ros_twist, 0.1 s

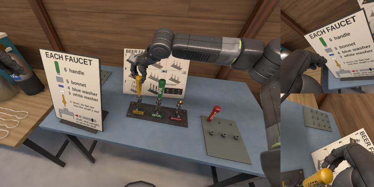R 519 -83 260, 0 -1 -100, 88 47 -1, 30, tips 15 25 124, 24 70 125, 6 70 125, -9 43 56, -22 42 51. L 341 269 423, 0 0 -100, -100 0 0, 96, tips 15 12 123, 21 -106 124, 4 -106 125, -13 -107 122, -28 -104 102. Base. Head -9 45. Camera 72 -13 619, 69 -11 -71, -16 -99 0

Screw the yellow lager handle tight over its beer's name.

right_twist: {linear: {x: -0.001, y: -0.006, z: 0.002}, angular: {x: -0.01, y: 0.00, z: 1.54}}
right_gripper: {position: 0.030}
right_thumb: {thumb_x: 0.000, thumb_y: 0.000, thumb_z: 0.000}
right_index: {index_x: 0.000, index_y: 0.000, index_z: 0.000}
right_middle: {middle_x: 0.000, middle_y: 0.000, middle_z: 0.000}
right_ring: {ring_x: 0.000, ring_y: 0.000, ring_z: 0.000}
right_little: {little_x: 0.000, little_y: 0.000, little_z: 0.000}
left_twist: {linear: {x: 0.001, y: 0.005, z: -0.002}, angular: {x: 0.00, y: 0.00, z: 0.00}}
left_gripper: {position: 0.096}
left_thumb: {thumb_x: 0.000, thumb_y: 0.000, thumb_z: 0.000}
left_index: {index_x: 0.000, index_y: 0.000, index_z: 0.000}
left_middle: {middle_x: 0.000, middle_y: 0.000, middle_z: 0.000}
left_ring: {ring_x: 0.000, ring_y: 0.000, ring_z: 0.000}
left_little: {little_x: 0.000, little_y: 0.000, little_z: 0.000}
cmd_vel: {linear: {x: 0.000, y: 0.000}, angular: {z: 0.00}}
head: {pan: 0.00, tilt: 0.00}
